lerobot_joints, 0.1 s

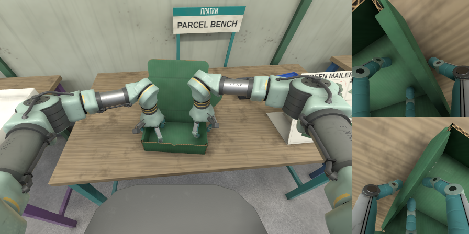R joints 83 22 -98 88 -130 104 129, 517 -115 47, -3 -12 -99, 7 99 -12, 45, tips 0 -25 147, 30 17 147, -26 18 147. L joints 75 25 -90 89 -132 97 122, 519 91 17, 0 -5 -100, 6 100 -5, 80, tips 0 48 146, 42 -25 147, -41 -24 147. Torso joints 357. Base. Head 0 48. Camera 103 0 590, 67 0 -75, 0 -100 0
{"right_j1.pos": 83.4, "right_j2.pos": 21.9, "right_j3.pos": -98.1, "right_j4.pos": 88.2, "right_j5.pos": -130.2, "right_j6.pos": 104.4, "right_j7.pos": 128.8, "right_grip.pos": 32, "right_thumb_x.pos": 0.0, "right_thumb_y.pos": -25.2, "right_thumb_z.pos": 146.7, "right_index_x.pos": 29.9, "right_index_y.pos": 17.4, "right_index_z.pos": 146.6, "right_middle_x.pos": -26.4, "right_middle_y.pos": 17.7, "right_middle_z.pos": 146.6, "left_j1.pos": 74.9, "left_j2.pos": 24.6, "left_j3.pos": -89.8, "left_j4.pos": 88.7, "left_j5.pos": -131.9, "left_j6.pos": 96.9, "left_j7.pos": 121.7, "left_grip.pos": 56, "left_thumb_x.pos": 0.0, "left_thumb_y.pos": 47.7, "left_thumb_z.pos": 146.5, "left_index_x.pos": 41.6, "left_index_y.pos": -24.6, "left_index_z.pos": 146.5, "left_middle_x.pos": -41.0, "left_middle_y.pos": -23.9, "left_middle_z.pos": 146.7, "t1.pos": 357.3, "forward.pos": 0.0, "left.pos": 0.0, "turn_left.pos": 0.0, "pan.pos": 0.0, "tilt.pos": 48.0}

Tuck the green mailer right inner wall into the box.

{"right_j1.pos": 82.5, "right_j2.pos": 23.0, "right_j3.pos": -96.9, "right_j4.pos": 87.0, "right_j5.pos": -128.6, "right_j6.pos": 103.1, "right_j7.pos": 126.7, "right_grip.pos": 18, "right_thumb_x.pos": 0.0, "right_thumb_y.pos": -20.2, "right_thumb_z.pos": 146.7, "right_index_x.pos": 25.9, "right_index_y.pos": 14.4, "right_index_z.pos": 146.6, "right_middle_x.pos": -23.5, "right_middle_y.pos": 13.9, "right_middle_z.pos": 146.7, "left_j1.pos": 74.0, "left_j2.pos": 24.5, "left_j3.pos": -90.4, "left_j4.pos": 88.4, "left_j5.pos": -132.6, "left_j6.pos": 96.2, "left_j7.pos": 121.9, "left_grip.pos": 59, "left_thumb_x.pos": 0.0, "left_thumb_y.pos": 48.5, "left_thumb_z.pos": 147.5, "left_index_x.pos": 44.6, "left_index_y.pos": -21.7, "left_index_z.pos": 147.5, "left_middle_x.pos": -44.0, "left_middle_y.pos": -25.0, "left_middle_z.pos": 147.5, "t1.pos": 356.9, "forward.pos": -0.1, "left.pos": 0.1, "turn_left.pos": 0.0, "pan.pos": 0.0, "tilt.pos": 48.0}
